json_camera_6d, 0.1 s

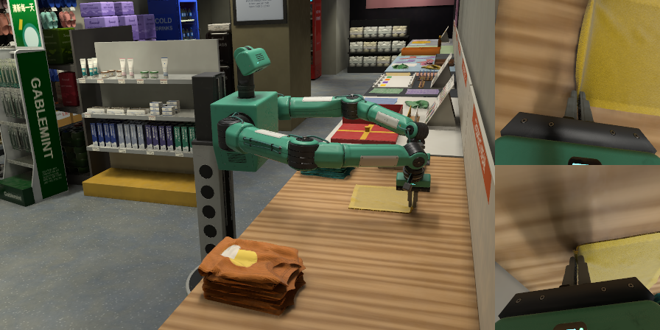R 589 137 1784, 16 81 57, -94 -4 33, 4. L 660 73 1983, -5 100 0, -94 -5 33, 4. Base. Camera 727, -5 -95 -30
{"right": {"position": [0.589, 0.137, 1.784], "rotation": [-0.293, 0.587, -0.755, -0.943, -0.045, 0.331], "gripper": 0.004}, "left": {"position": [0.660, 0.073, 1.983], "rotation": [-0.331, -0.017, -0.943, -0.942, -0.047, 0.332], "gripper": 0.004}, "base": [0.000, 0.000, 0.000]}

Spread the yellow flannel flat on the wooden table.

{"right": {"position": [0.593, 0.144, 1.785], "rotation": [-0.295, 0.588, -0.753, -0.943, -0.054, 0.328], "gripper": 0.000}, "left": {"position": [0.666, 0.079, 1.983], "rotation": [-0.333, -0.016, -0.943, -0.942, -0.046, 0.333], "gripper": 0.000}, "base": [0.000, 0.000, 0.000]}
